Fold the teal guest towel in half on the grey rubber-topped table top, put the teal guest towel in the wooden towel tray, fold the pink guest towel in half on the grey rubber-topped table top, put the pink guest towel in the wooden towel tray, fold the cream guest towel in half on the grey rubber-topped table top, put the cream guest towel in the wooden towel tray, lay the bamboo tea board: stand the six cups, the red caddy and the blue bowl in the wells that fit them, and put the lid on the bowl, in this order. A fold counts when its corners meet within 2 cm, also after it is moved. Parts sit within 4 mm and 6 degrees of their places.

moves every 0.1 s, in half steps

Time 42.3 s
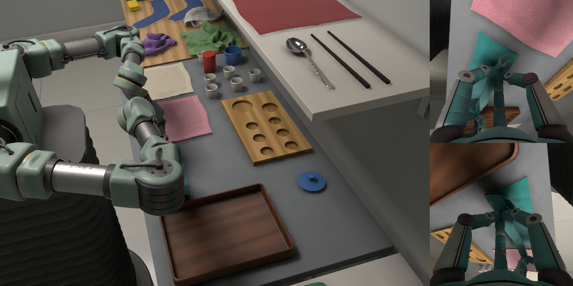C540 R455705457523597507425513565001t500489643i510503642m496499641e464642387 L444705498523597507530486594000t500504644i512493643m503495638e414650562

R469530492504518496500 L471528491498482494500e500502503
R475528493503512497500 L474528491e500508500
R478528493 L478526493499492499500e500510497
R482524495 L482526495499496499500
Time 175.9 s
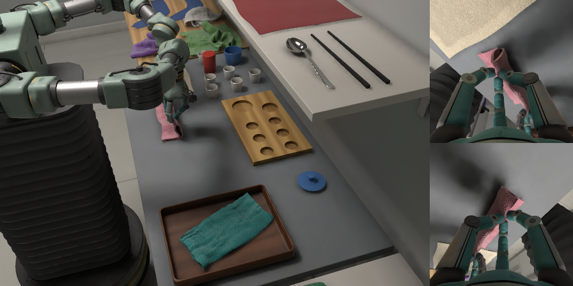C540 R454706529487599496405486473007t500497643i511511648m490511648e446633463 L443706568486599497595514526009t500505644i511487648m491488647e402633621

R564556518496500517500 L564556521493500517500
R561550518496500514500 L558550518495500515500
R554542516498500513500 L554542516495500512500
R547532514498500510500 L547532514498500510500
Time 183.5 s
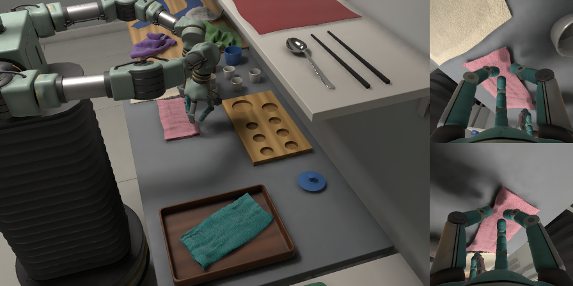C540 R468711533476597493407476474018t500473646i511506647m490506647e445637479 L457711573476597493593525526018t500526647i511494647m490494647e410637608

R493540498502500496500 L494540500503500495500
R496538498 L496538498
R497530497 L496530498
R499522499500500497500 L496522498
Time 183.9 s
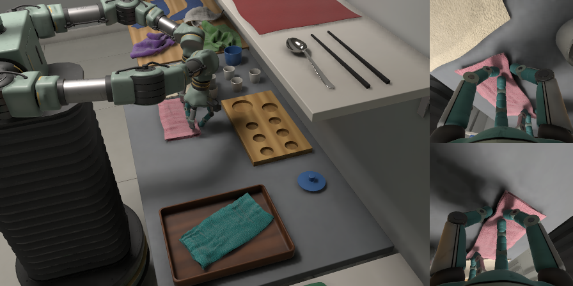C540 R468717533478597494406477474018t500473646i511506647m490506647e445641478 L457717573478597494594523526018t500526647i511494647m490494647e409640608

R499512499 L499512499
L499506499
hold
hold
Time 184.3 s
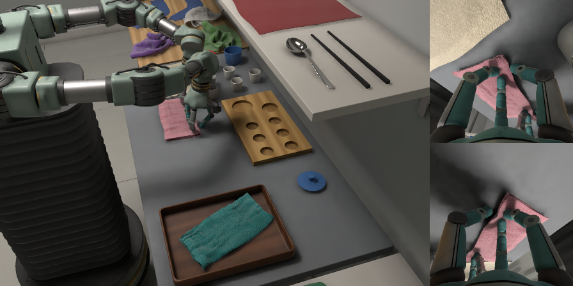C540 R468718533478597494406478474018t500473646i511506647m490506647e445642478 L457718573478597494594522526018t500526647i511494647m490494647e409642608

hold
Rt500509501
Rt500512499 L497498500
Rt500514498
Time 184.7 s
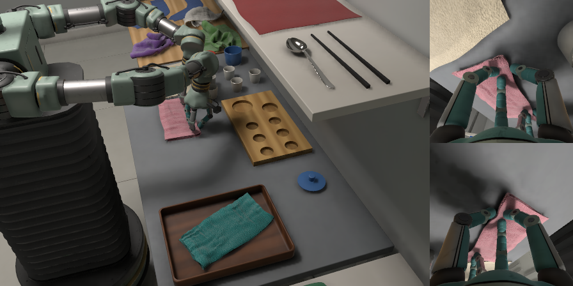C540 R468718533478597494406478474012t500482647i510506647m490507647e445642478 L457718573478597494594522526018t500526647i511494647m490494647e409642608

Rt500516494
Rt500516494
Rt500516493
Rt500515493
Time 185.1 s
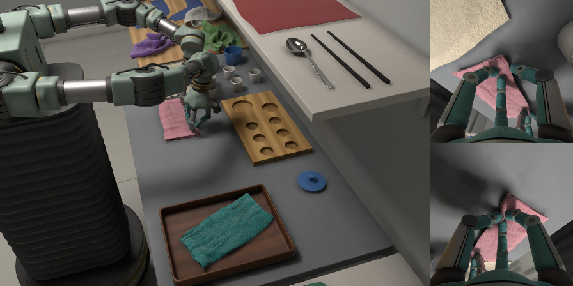C540 R468718533478597494406478474006t500493644i510508647m490509647e445642478 L457718573478597494594522526018t500526647i511494647m490494647e409642608

R496500498t500516491
Rt500514492
hold
hold
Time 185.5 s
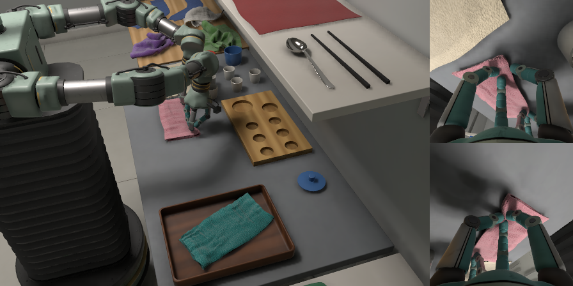C540 R468718533479597494406478474006t500496643i510510648m490511647e445642478 L457718573478597494594522526018t500526647i511494647m490494647e409642608

Lt500491500
Lt500487498
Lt500485496
Lt500484494
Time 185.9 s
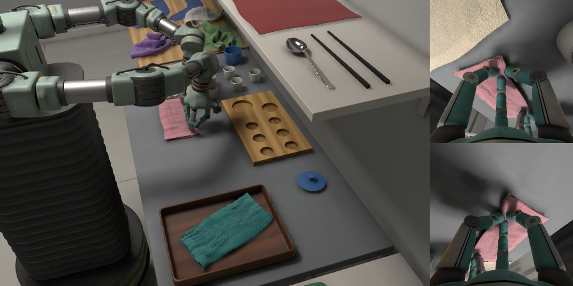C540 R468718533478597494406478474006t500496643i510510648m490511647e445642478 L457718573478597494594522526009t500513644i510493647m490494647e409642608

Lt500485494
Lt500486495
Lt500486494
Lt500485493
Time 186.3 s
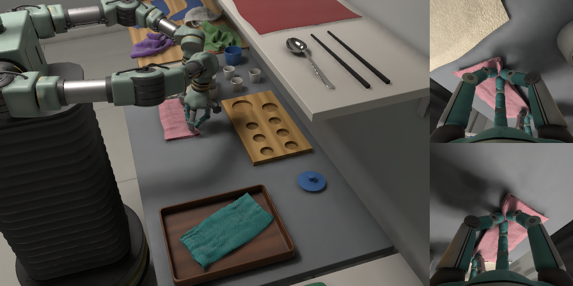C540 R468718533478597494406478474006t500496643i510510648m490511647e445642478 L457718573478597494594522526007t500506643i510490647m490491647e409642608

Lt500485492
hold
hold
hold
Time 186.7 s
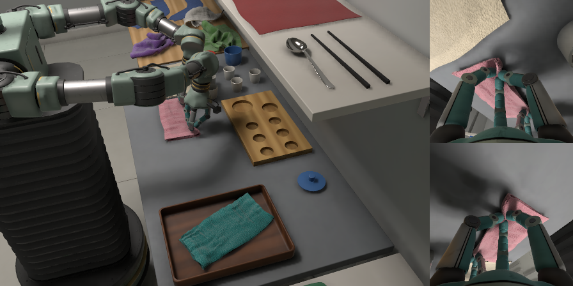C540 R468718533478597494406478474006t500496643i510510648m490511647e445642478 L457718573478597494594522526006t500502642i511488648m490489647e409642608

R496492498 L496494498
R496486498 L493486498
R492476497501500499500 L489476496500500497500
R488466495502500496500 L485466495500500494500
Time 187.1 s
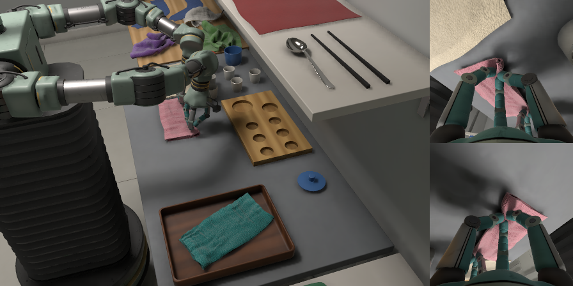C540 R468717533479597494406478474006t500497643i511511648m490511648e445641478 L456717572479598494594522526006t500500641i512488648m489489648e409641609

R478452493503500492500 L478454493501500492500
R469442490504500489500 L468442491502500490500
R457432487504500486500 L457432487505500488500t500493495
R449424484505500485500 L447422485505500485500
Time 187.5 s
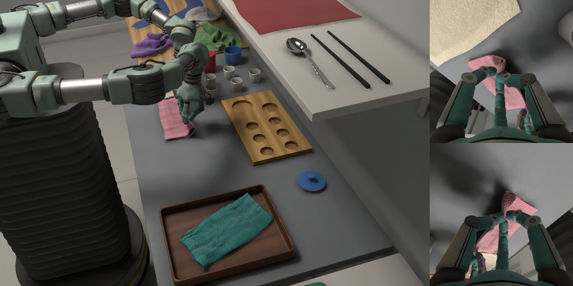C540 R463708532485599496405484473006t500497643i511511648m490511648e446636471 L452708571484599496595516526007t500497639i513489648m489490648e406636614

R440416481504500483500 L439418482505500482500
R436412479505500482500 L435414480505500482500
R433412479504500483500 L432414480505500485500
R435414480504500486500 L435414480504500486500
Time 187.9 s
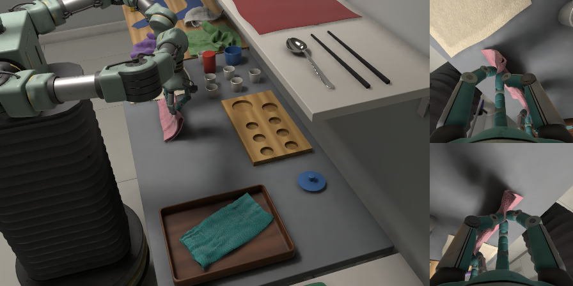C540 R454695529494600498404494473006t500497643i511511648m490511648e446627462 L443695568494600498596506526007t500497639i513490648m489490648e401627622

R440416481504500489500 L440416484504500489500
R446420484504500489500 L447418485504500489500
R457426487 L457424487
R464434489 L464434489502500496500
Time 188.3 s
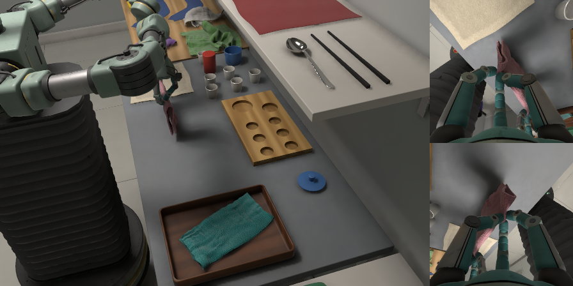C540 R446683527500600500404500473006t500497643i511511648m490511648e444619457 L435683567500600500596500527007t500497639i513490648m489490648e397619625

R476448491 L475448493
R485462495 L485462495
R492476497 L492476497
hold
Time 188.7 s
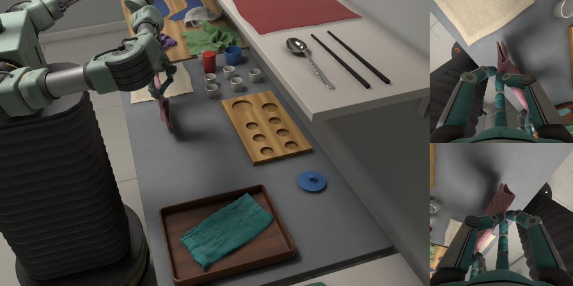C540 R444678526500600500404500473006t500497643i511511648m490511648e443614456 L433678566500600500596500527007t500497639i513490648m489490648e396615626

hold
hold
L497498500
hold
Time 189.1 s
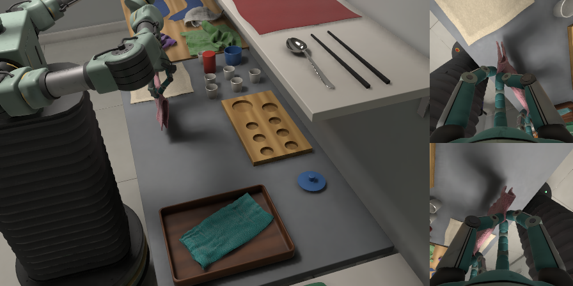C540 R444677526500600500404500473006t500497643i511511648m490511648e443614456 L433677566500600500596500527007t500497639i513490648m489490648e396614625

hold
hold
hold
hold
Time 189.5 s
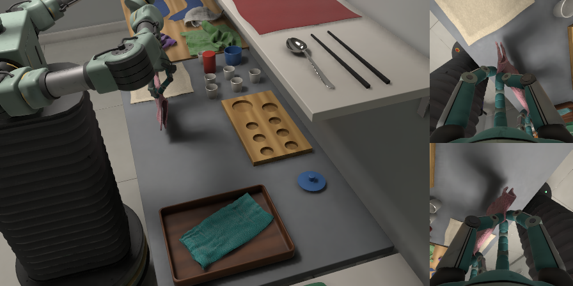C540 R444677526500600500404500473006t500497643i511511648m490511648e443614456 L433677566500600500596500527007t500497639i513490648m489490648e396614626

hold
hold
hold
hold
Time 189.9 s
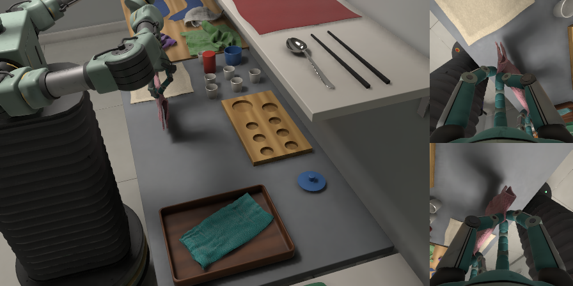C540 R444677526500600500404500473006t500497643i511511648m490511648e443614456 L433677566500600500596500527007t500497639i513490648m489490648e396614626

hold
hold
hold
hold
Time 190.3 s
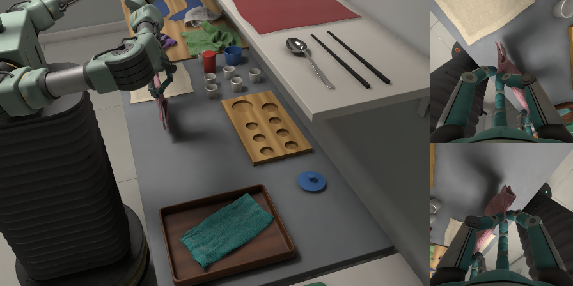C540 R444677526500600500404500473006t500497643i511511648m490511648e443614456 L433677566500600500596500527007t500497639i513490648m489490648e396614626

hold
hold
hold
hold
